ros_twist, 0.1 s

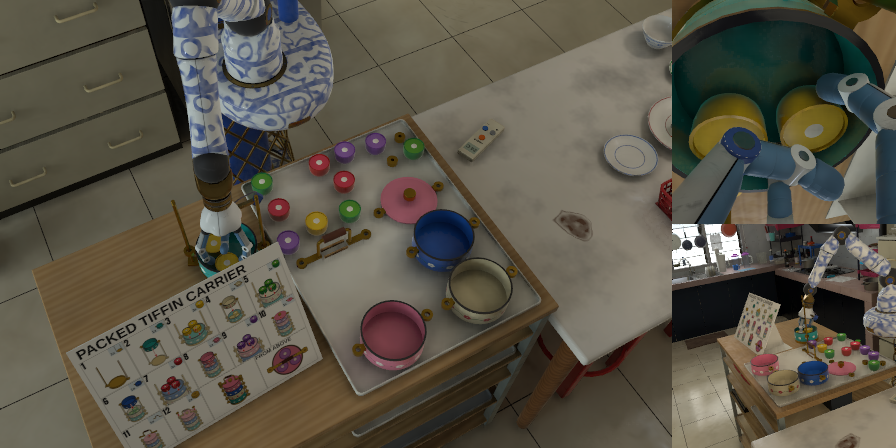R 465 -260 52, 20 -10 -97, 89 -40 23, 52, tips 0 29 102, 34 14 149, -34 14 149. Base. Camera 1308 -420 1419, -49 25 -84, 46 89 -1

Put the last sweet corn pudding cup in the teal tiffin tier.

twist: {linear: {x: -0.008, y: 0.003, z: 0.017}, angular: {x: 0.00, y: 0.00, z: 0.00}}
gripper: {position: 0.054}
thumb: {thumb_x: 0.000, thumb_y: 0.000, thumb_z: 0.000}
index: {index_x: 0.007, index_y: 0.020, index_z: -0.007}
middle: {middle_x: 0.007, middle_y: 0.009, middle_z: -0.001}
cmd_vel: {linear: {x: 0.000, y: 0.000}, angular: {z: 0.00}}
